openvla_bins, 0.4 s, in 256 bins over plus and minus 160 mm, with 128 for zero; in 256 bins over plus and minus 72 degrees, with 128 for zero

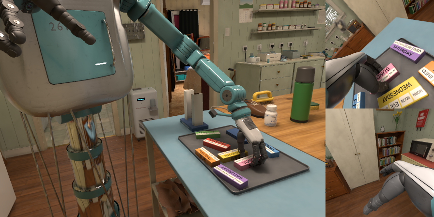R -141 -94 276, 69 72 -5, -38 31 -88, 96, tips 15 -12 123, 21 106 124, 4 106 125. L 286 168 691, 6 94 33, -41 -27 87, 33, tips 15 -24 124, 21 -71 125, 4 -72 125. Base. Camera 416, -7 -95 -30

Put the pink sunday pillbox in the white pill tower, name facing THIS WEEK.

128 128 128 128 128 128 255 128 128 128 128 128 128 128 128 128 127 121 126 128 128 128 44 128 124 128 128 131 128 128 130 128 128 128 128
